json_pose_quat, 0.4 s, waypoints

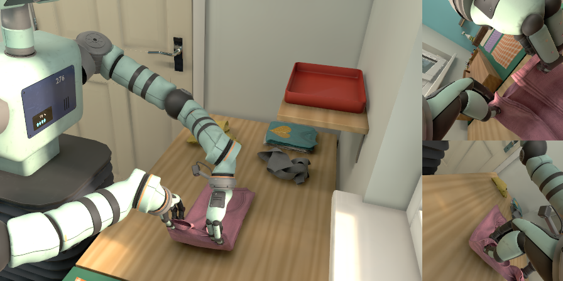R 459 -67 88, 17 -1 -99, 8 100 0, 2, tips 14 35 103, 18 49 105, 4 50 105. L 574 -68 89, 17 -2 -99, -8 100 -3, 0, tips 11 -35 103, 18 -47 105, 3 -48 106. Base. Camera 728 -653 723, -25 82 -52, 95 31 2
{"right": {"position": [0.459, -0.067, 0.088], "rotation": [0.086, 0.042, 0.995, -0.002], "gripper": 0.002, "thumb": [0.014, 0.035, 0.103], "index": [0.018, 0.049, 0.105], "middle": [0.004, 0.050, 0.105]}, "left": {"position": [0.574, -0.068, 0.089], "rotation": [0.084, -0.040, 0.996, -0.011], "gripper": 0.000, "thumb": [0.011, -0.035, 0.103], "index": [0.018, -0.047, 0.105], "middle": [0.003, -0.048, 0.106]}, "base": [0.000, 0.000, 0.000]}

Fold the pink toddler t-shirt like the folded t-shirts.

{"right": {"position": [0.462, -0.025, 0.121], "rotation": [0.096, 0.040, 0.994, -0.024], "gripper": 0.000, "thumb": [0.014, 0.044, 0.100], "index": [0.017, 0.042, 0.102], "middle": [0.003, 0.046, 0.103]}, "left": {"position": [0.577, -0.025, 0.122], "rotation": [0.083, -0.039, 0.996, -0.013], "thumb": [0.017, -0.062, 0.089], "index": [0.016, -0.029, 0.096], "middle": [0.004, -0.037, 0.101]}}
